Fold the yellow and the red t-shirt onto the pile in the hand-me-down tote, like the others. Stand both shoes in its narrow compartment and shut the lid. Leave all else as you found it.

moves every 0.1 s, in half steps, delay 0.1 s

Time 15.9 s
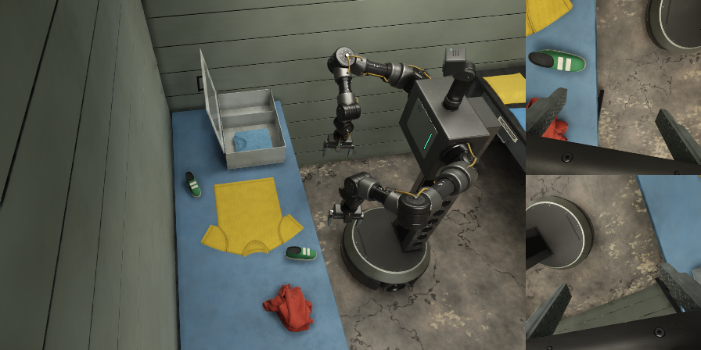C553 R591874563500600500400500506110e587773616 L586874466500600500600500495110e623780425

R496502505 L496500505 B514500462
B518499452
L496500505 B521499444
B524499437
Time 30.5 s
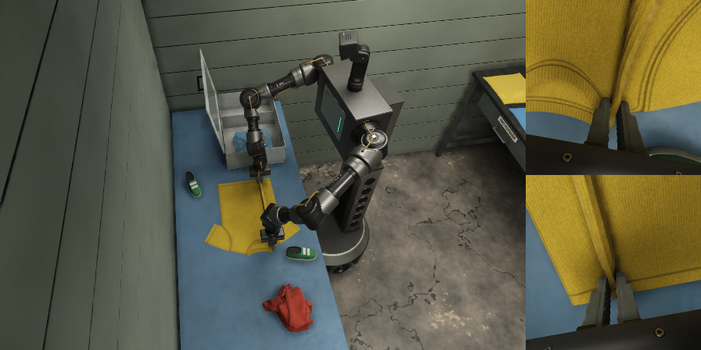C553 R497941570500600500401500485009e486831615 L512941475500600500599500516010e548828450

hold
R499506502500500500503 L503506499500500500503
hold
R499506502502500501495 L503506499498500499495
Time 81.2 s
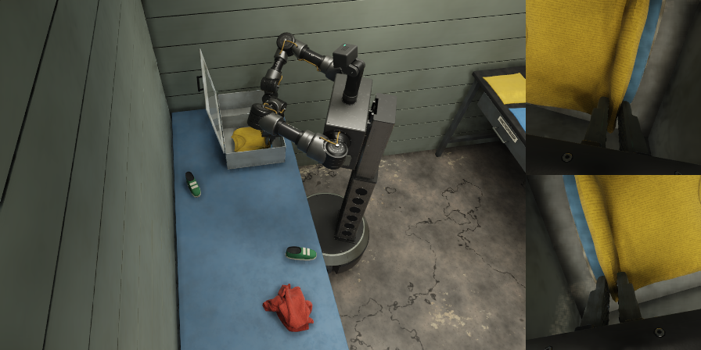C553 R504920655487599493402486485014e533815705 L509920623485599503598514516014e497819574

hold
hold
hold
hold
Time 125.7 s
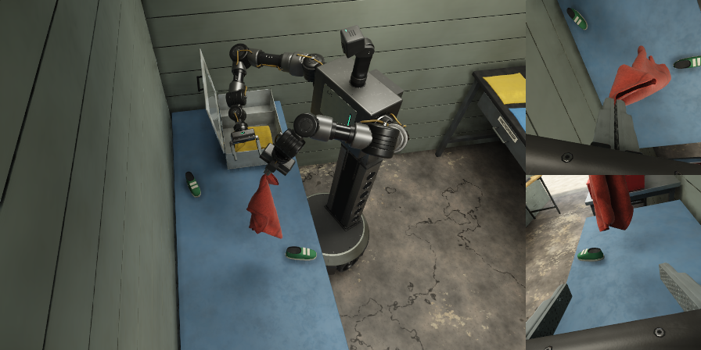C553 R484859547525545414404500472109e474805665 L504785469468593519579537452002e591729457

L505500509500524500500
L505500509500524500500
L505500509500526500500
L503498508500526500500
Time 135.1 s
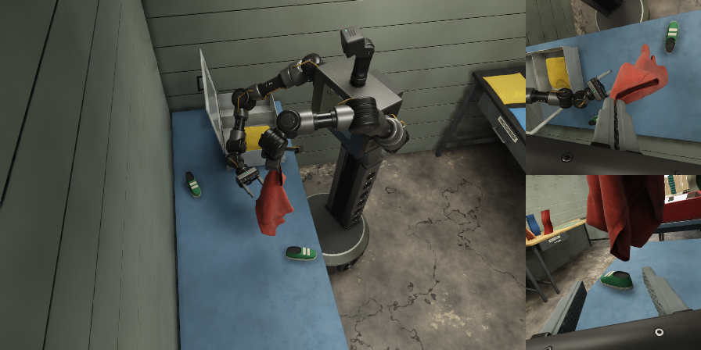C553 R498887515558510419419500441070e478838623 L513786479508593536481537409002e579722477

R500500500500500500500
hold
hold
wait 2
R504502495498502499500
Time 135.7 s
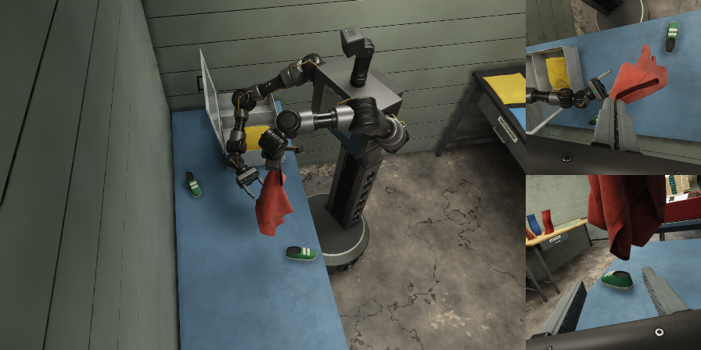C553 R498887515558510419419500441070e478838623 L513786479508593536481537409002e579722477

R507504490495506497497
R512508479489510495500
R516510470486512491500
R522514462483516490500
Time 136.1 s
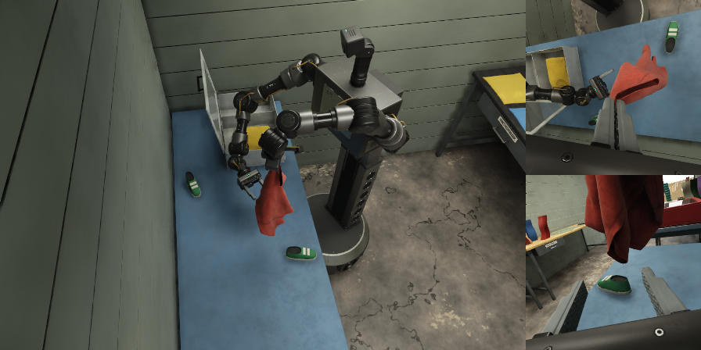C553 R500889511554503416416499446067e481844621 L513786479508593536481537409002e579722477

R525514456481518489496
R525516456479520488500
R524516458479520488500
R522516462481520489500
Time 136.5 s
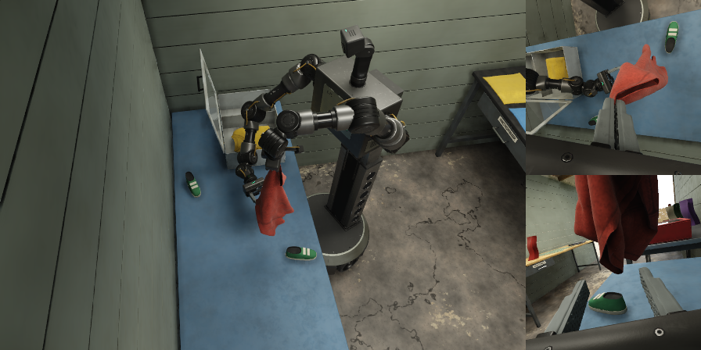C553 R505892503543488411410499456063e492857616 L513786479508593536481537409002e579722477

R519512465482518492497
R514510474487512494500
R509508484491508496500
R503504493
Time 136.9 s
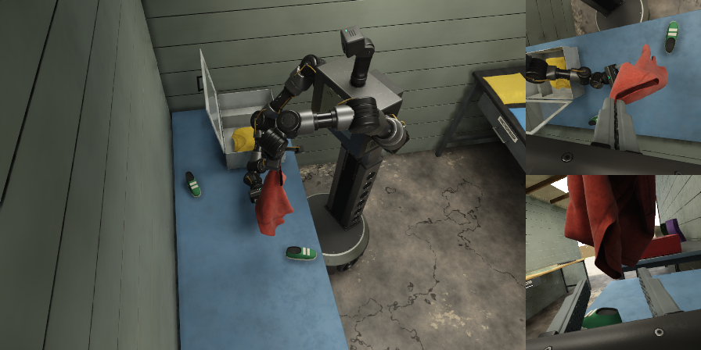C553 R508894497534477409406500465060e502865611 L513786479508593536481537409002e579722477

hold
R500498500
hold
hold
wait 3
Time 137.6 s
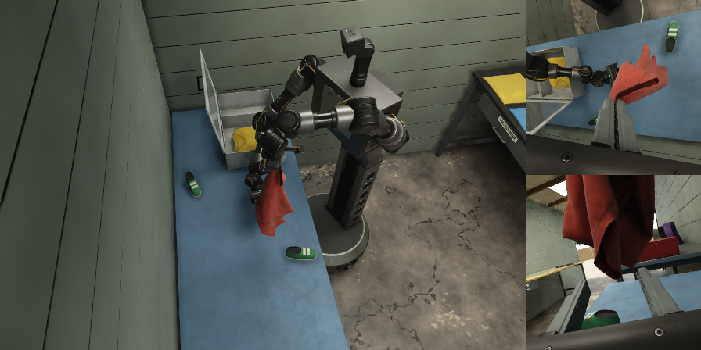C553 R508894497534476409406500465060e503866610 L513786479508593536481537409002e579722477

R502498496
R504496491
R508494482
R510494474500500500497
R512494468
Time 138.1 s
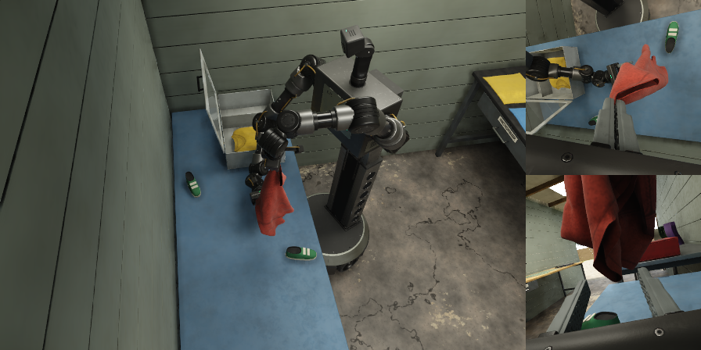C553 R509893494534476409406500465057e504866608 L513786479508593536481537409002e579722477

R513494466
R514492465
R515490463
R513492466499502497500
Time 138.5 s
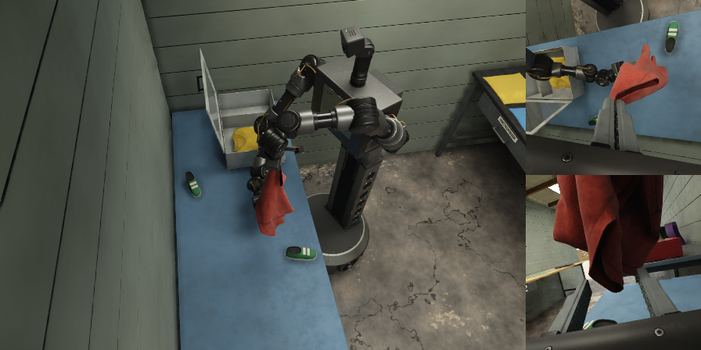C553 R512892487534476409406500465057e506865602 L513786479508593536481537409002e579722477

R513494471
R510496478
R507496485
R503498493
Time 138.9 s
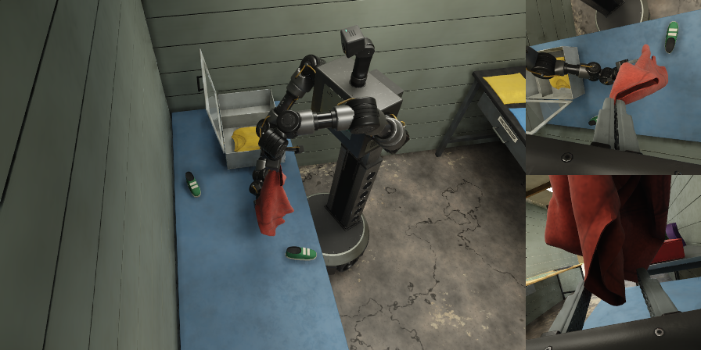C553 R514891482533475409406501466057e508865598 L513786479508593536481537409002e579722477

hold
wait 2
R500500500500500500485
hold
hold
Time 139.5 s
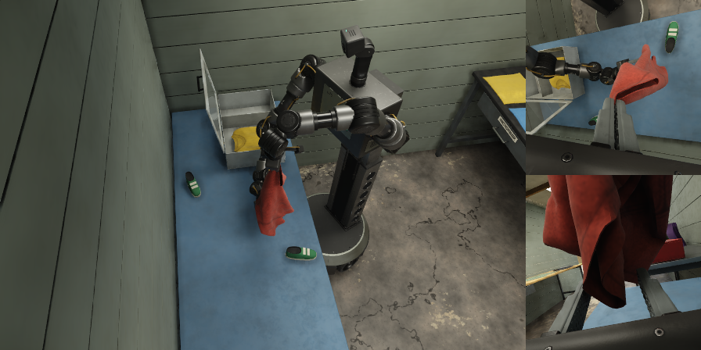C553 R514891482533475409406501466052e508865597 L513786479508593536481537409002e579722477

hold
hold
hold
R499500502500500500486
hold
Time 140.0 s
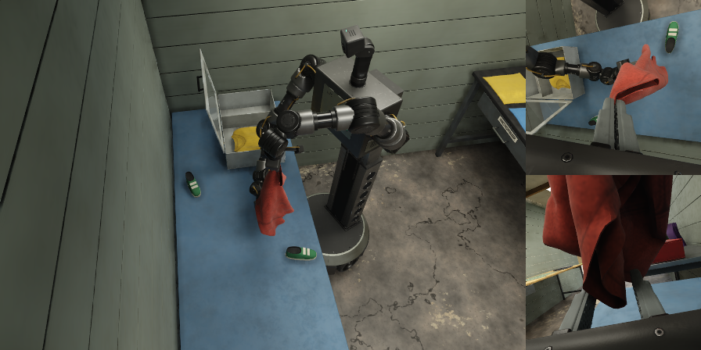C553 R514891482533475409406501466035e508865597 L513786479508593536481537409002e579722477

hold
hold
R502500501500500500490
R502500501500500500490
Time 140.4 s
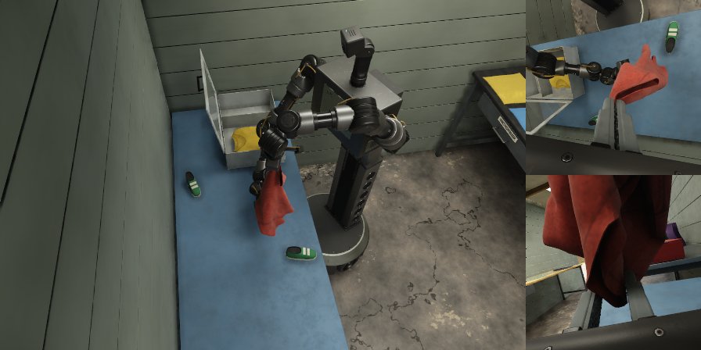C553 R514891482533475409406501466018e508865597 L513786479508593536481537409002e579722477

R500500500500500500494
R500498500
hold
hold
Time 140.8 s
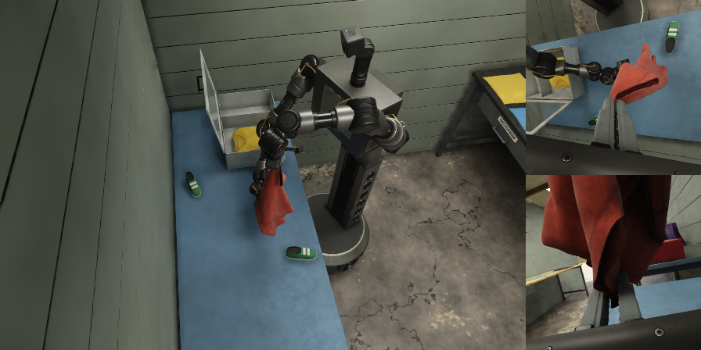C553 R514891482533475409406501466012e508865598 L513786479508593536481537409002e579722477

hold
R500500500500500500494
R500500500500500500494
hold
hold
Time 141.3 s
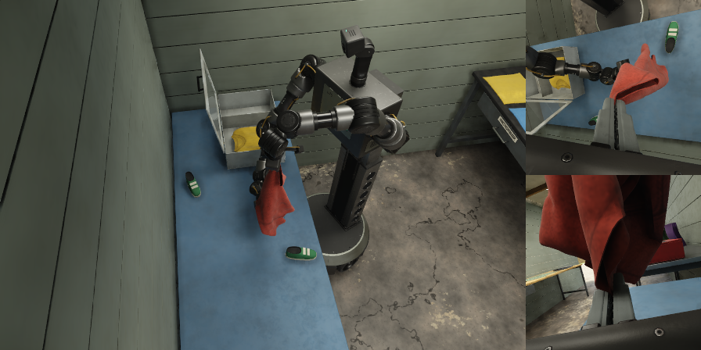C553 R514891482533475409406501466003e508865597 L513786479508593536481537409002e579722477

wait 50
R499498506504500502500 L501500498500498500500
R497494512505500503500 L503502495500496500500
R492488523509500504500e455478534 L505506489498490499500
R489484533513498506500e443470546 L507508485498486499500
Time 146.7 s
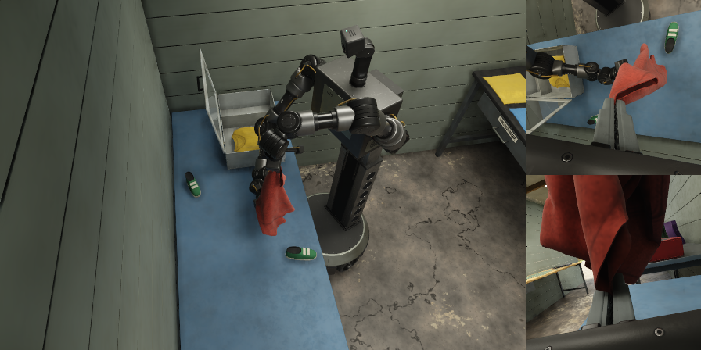C553 R513890484533479408406501466003e504864601 L513786478507593536484537408002e580722476

R486476544518498508500e429458564 L507512479497482497500
R484472554524500509500e423448577 L510516474497480497500
R480468561526500510500e420436578 L512520470495476496500
R479466565528500511500 L512520470495474496500
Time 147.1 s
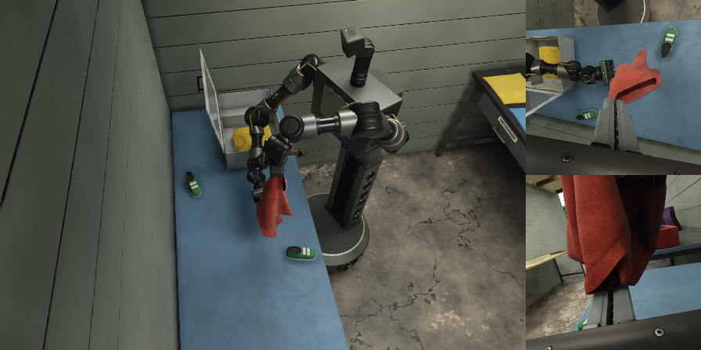C553 R510885494534495406406500466003e490854615 L515789473504594535498535406002e582723471

R482464562528498511500 L512522468495472496500
R481462560530498512500 L512524470495472496500
R483462556528498511500 L511524472495472496500
R483460552528498511500 L511526472494472493500e503520470
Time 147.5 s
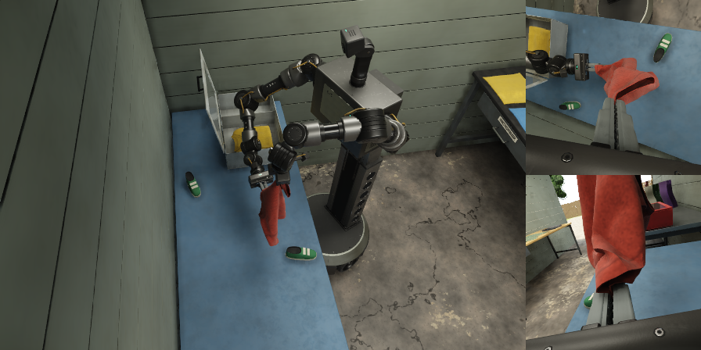C553 R506877506533516407406500466003e478839628 L517794467500595533517532407002e585725466

R484462548528498511500 L512526475494472493500e501526465
R483460543530498512500 L510528478496472494500e503528464
R485460537530498512500 L509528480495474496500e511524467
R487458529530498512500 L508528482495474496500
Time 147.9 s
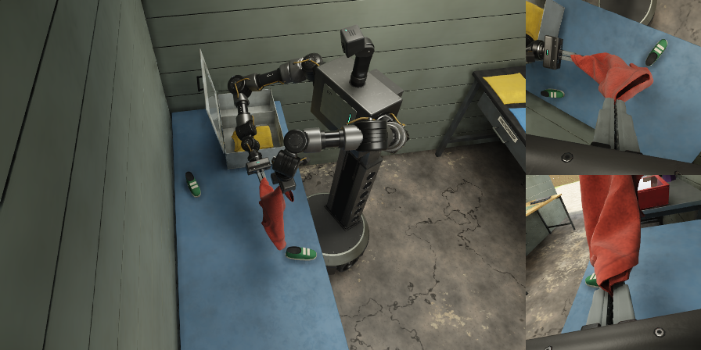C553 R503870515532537413406500466003e471824635 L519799462498595530535528411002e586730459

R488456525530500512500 L509528484495472496500
R489458519528500511500 L510528487496472494500
R490456511526498510500 L509528491498472495500
R491452505525498512500 L507532494501472494500
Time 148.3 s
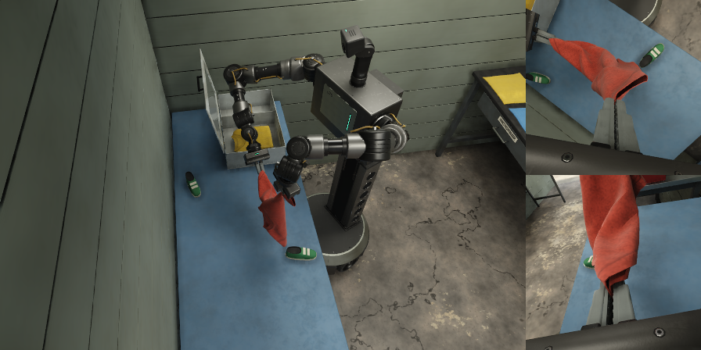C553 R501861519529555422406500465003e467808633 L520805460496596526552524418002e588734454

R490450502523500513500e488412464 L506534496503472493500
R491448500520500514500e493414464 L508534497505472494500
R491446500518500513500 L508536497507470494500
R491442500518498513500 L509536500508470493500
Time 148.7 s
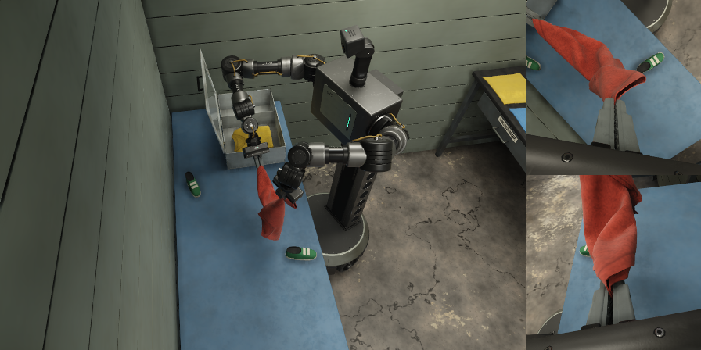C553 R499851519523568430406496465003e465792627 L522812459495596529568524431002e590739448

R493440501520498514500 L509538500508470493500
R491440500520498514500 L507538499508472493500
R491438500518500513500 L507540499508472493500
R492438498517500515500 L507542499508470493500
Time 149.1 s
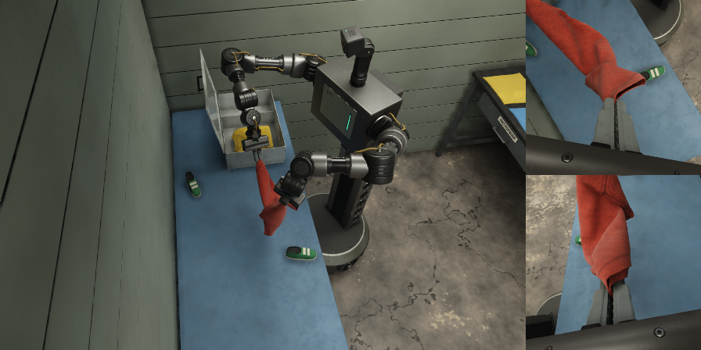C553 R497840520517578440407493464003e466776620 L523820459494594533582523447002e591746442

R492438498519500516500 L506544501507470494500
R492438498520498514500e527416462 L507544499507470494500
R494440499518498513500e531418466 L507544499507472494500
R493442501518500513500 L507544499508470493500
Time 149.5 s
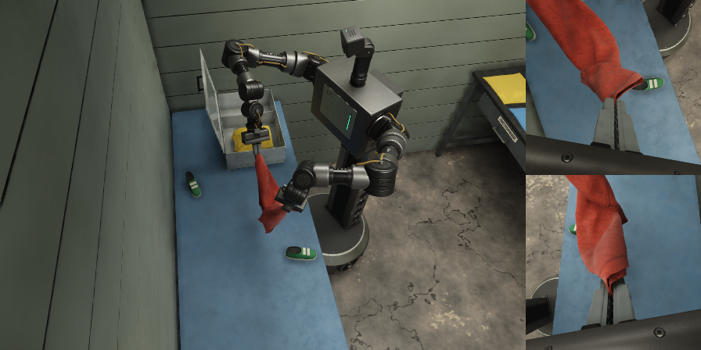C553 R495827519510586450408489462003e471760613 L524829458491593536592521466002e594754437

R495444502520500514500 L504544502508470493500
R494444499518500513500 L502542501508470493500
R494448499517500515500 L502542501508472493500
R496450500517500515500 L503542499508472493500
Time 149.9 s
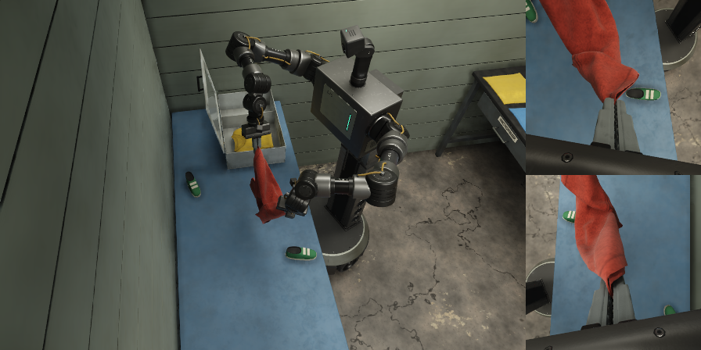C553 R494816520502592462409485460003e478747606 L525838459489592539598517487002e596762433

R498456499516498512500 L501542503509474495500
R499458497515498511500 L499540506512474497500
R499462497511498510500 L498540510519476498500e516540483
R497462497508498510500 L495538515522478499500
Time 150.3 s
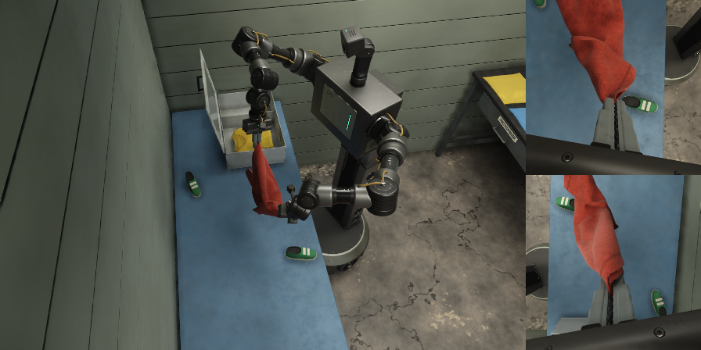C553 R494808519495596471411482458003e486738600 L525846460485588544599515505002e598770430

R497462497508496510500 L494538522523478502500
R500464496509496509500e543456483 L492538527523480502500
R502464492507498508500e549452485 L492538532523480502500
R502464492507498508500e547458484 L490538535523480502500
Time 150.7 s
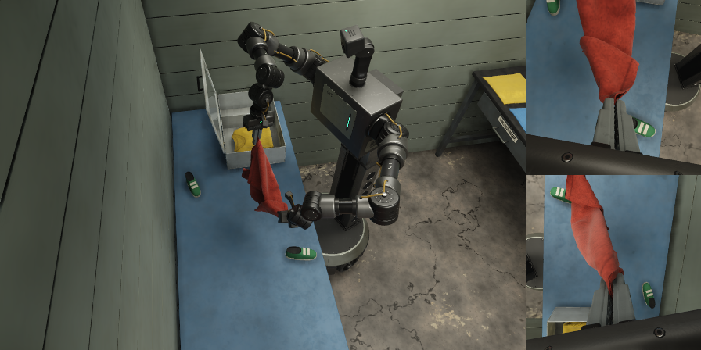C553 R494801518490597477413480455003e494730596 L523853465477580555597513521002e601780427

R500466491507498510500e542468480 L490538541523478502500
R500468491507496510500e545468479 L486538544523478502500
R500472491507496508500e548468478 L485538546523478502500
R498470490507498508500e548470478 L484538548524480500500
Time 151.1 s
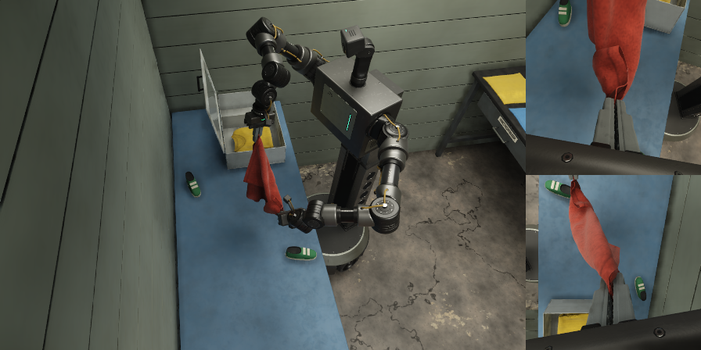C553 R494795516485597481415477452003e502724592 L521861473468571563593509537002e605792425

R500474491507498508500e543478478 L484536548522480501500
R501476489506498507500 L485534546522482501500
R502482492506498507500 L489530539517484501500
R499484493504498506500 L489522533515486500500
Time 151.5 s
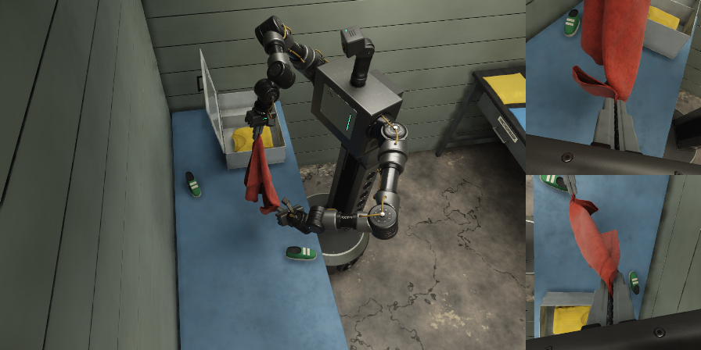C553 R494790514480597485417475450003e510720588 L518868482460562568587503548002e606803426

R500490496503498503500 L492514523511490501500
L495510515506494501500
R500498500501500503500 L497506507
L498502504502498501500
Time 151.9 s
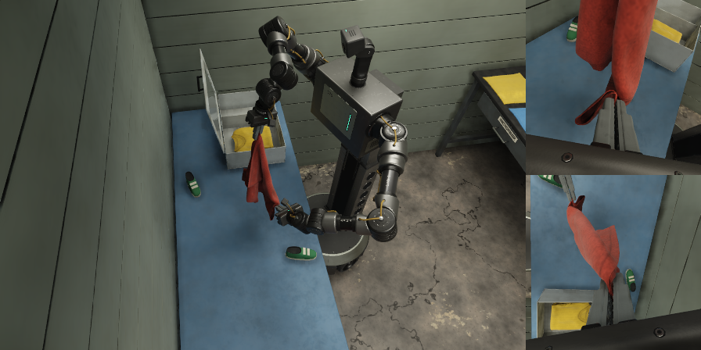C553 R493789513478597486418475448003e512720586 L517870485457558569585500553002e606807426

R500498500
L502500501
hold
hold
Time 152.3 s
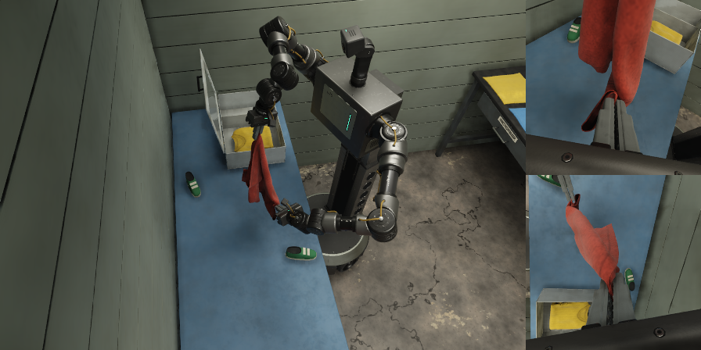C553 R494789513478597487418474449003e513720586 L517870485456557569585500553002e607807426

hold
hold
hold
hold
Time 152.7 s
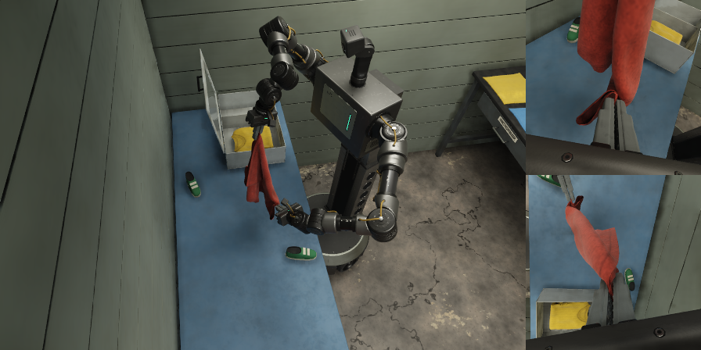C553 R493789513478597487418474449003e513720586 L517871485456557569585500553002e607807426

hold
hold
hold
hold
hold
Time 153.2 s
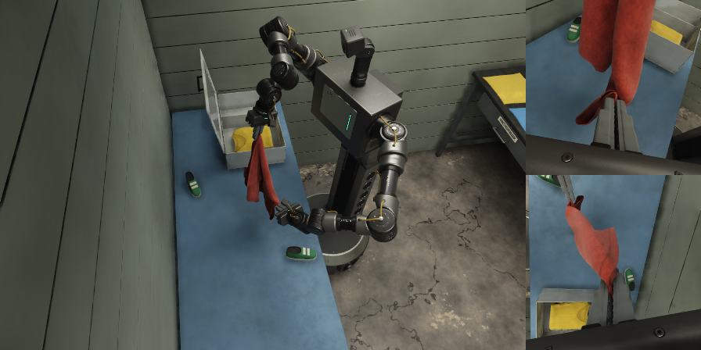C553 R493789513478597487418474449003e513720586 L517870485456557569585500553002e607807426

hold
hold
hold
hold
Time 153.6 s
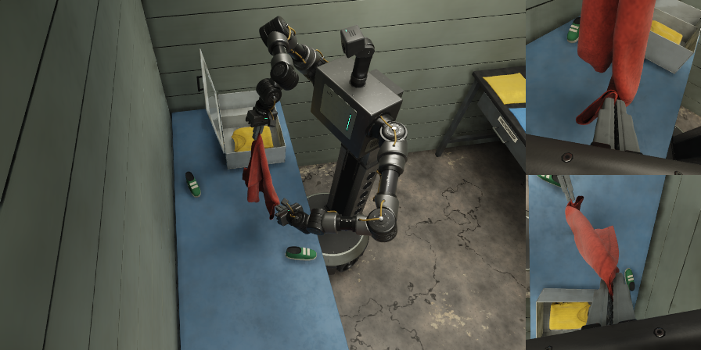C553 R493789513478597487418474449003e513720586 L517870485456557569585500553002e607807426

hold
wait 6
L500502500498500499510
L500502500498500499523
L500504500500500500500
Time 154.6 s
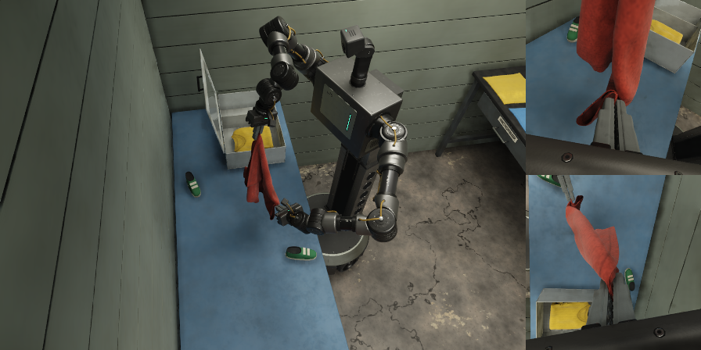C553 R493789513478597487418474449003e513720586 L517871485457558569585500553011e606807426

L499506502500500500532
hold
hold
L502500501
